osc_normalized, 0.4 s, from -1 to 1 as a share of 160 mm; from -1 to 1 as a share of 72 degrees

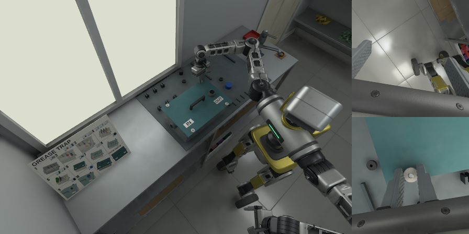R 201 -530 184, -7 20 -98, 94 34 0, 20. L 382 291 263, 24 -19 -95, -43 -90 7, 110. Base. Camera 687 235 1219, -20 -47 -86, -93 36 1

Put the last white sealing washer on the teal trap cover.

[-0.002, 0.000, -0.032, 0.000, 0.000, 0.000, 0.35, 0.000, 0.000, 0.000, 0.000, 0.000, 0.000, -1.00, 0.000, 0.000, 0.000]
